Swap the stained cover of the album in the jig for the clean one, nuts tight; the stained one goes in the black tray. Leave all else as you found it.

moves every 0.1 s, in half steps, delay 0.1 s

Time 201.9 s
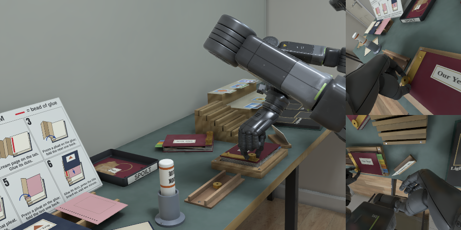C515 R592579600515512402486599510026t516526625i521567626m504567625r488568621l473569610e662560619 L551609527500600500598500520008t516470624i516436625m506456572r490460564l479461557e530521482

L500496498500604500500t503470487i505529487m500500497r500500497l501500498e468494424
L500498498500604500500t504466484i505533484m500500497r500500497l500500498
L500498498500606500500i505533484m500500497r500500497l500500498e462510395
L500496498502604500500t503469487i505529487m500500497l500499498
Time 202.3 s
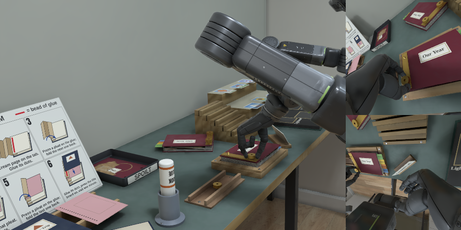C515 R592579600515512402486599510026t516526625i521567626m504567625r488568621l473569610e662560619 L551610527500600500584500445007t516468624i515437624m506456568r490460560l479461554e523522462

L500496498502604500500t502477492i504522492m500500497r500499497l500499498e478516387
L500498498500600500500t502480493i502519493m500500497l500499498
L500498498500584500500t503483494i501517494
L500498498502566500500t502485495i501515495m500499498r500499499l500499499e512484469
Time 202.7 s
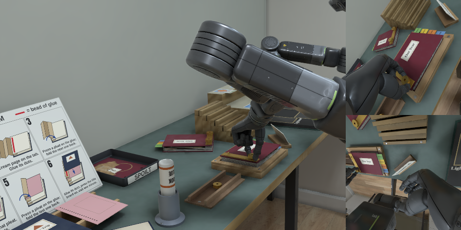C515 R592579600515512402486599510026t516526625i521567626m504567625r488568621l473569610e662560619 L551609527499600500523500403007t515468624i516436625m506456564r490459557l479459552e520524443

L500498498500556498500t502484495i503517495
L500498498500552500500t502481493i504520493r499499499e535442517
L498496500502544500500t502478492i504523491r499499499e521466512
L498496500502536500500r500498499e487520491
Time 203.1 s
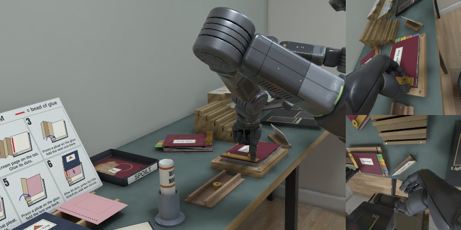C515 R592579600515512402486599510026t516526625i521567626m504567625r488568621l473569610e662560619 L551609527499600500482500402008t516469624i516436625m506455562r490458556l478459551e525515444

L500498500500536500500t502476491i503525490
L502498498500536500500r500499500e456584471
L502496498500538500500i504524491e460588477
L500496498500544500500t502477492i504522492e465590487
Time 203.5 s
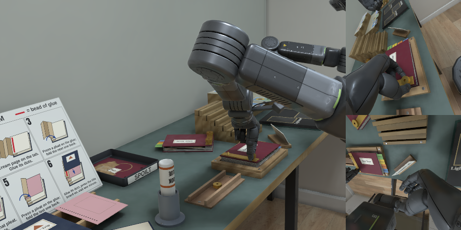C515 R592579600515512402486599510026t516526625i521567626m504567625r488568621l473569610e662560619 L551609527500600500457500410008t516469624i515436625m506455562r490457556l478459551e517530439

L502498498500564502500t502478492i504521492e466604504
L502498496500582502500t502480493i504520493
L500498496500596500500t501481494i503519494
L502496500500604500500t501482494
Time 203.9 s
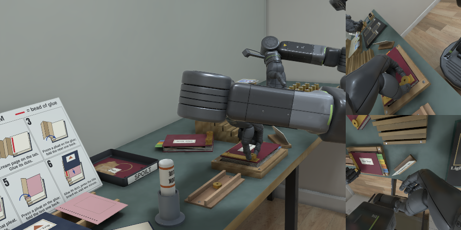C515 R592579600515512402486599510026t516526625i521567626m504567625r488568621l473569610e662560619 L551609527499600500418499442008t516469624i516436625m506455562r490457556l478459551e511549444

L502498500500606500500i502518493e499528588
L502498498500606500500t502484495i503516495e507512596
L502498498500606502500t501486496i502514496
L502498498500606502500e521496595
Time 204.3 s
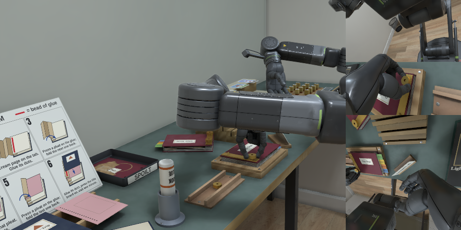C515 R592579600515512402486599510026t516526625i521567626m504567625r488568621l473569610e662560619 L551609527500600501401500517009t516469624i515436625m506455562r490457556l478459551e512553463

L502498496500606502500e527482588
L500498496500606504500t500487496i502513496
L500498496500606504500t500487496i502511496e533470570
L500498496498604504500t500490497i502509497e534460560
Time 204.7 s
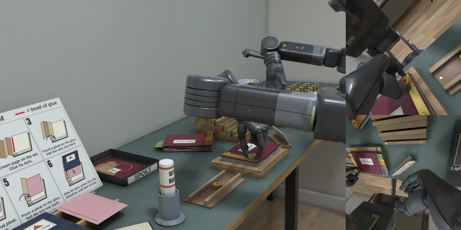C515 R592579600515512402486599510026t516526625i521567626m504567625r488568621l473569610e662560619 L552609527501600501443500582009t516470624i515437625m506455562r490457556l478459551e518550480

L500498496498592504500t500487496i502512496
L500498496500574502500t501482494i503517494m500500501e522474530
L500496496500550502500t501477492i503521492e519464519
L500496496500532502500t501476491i503522491
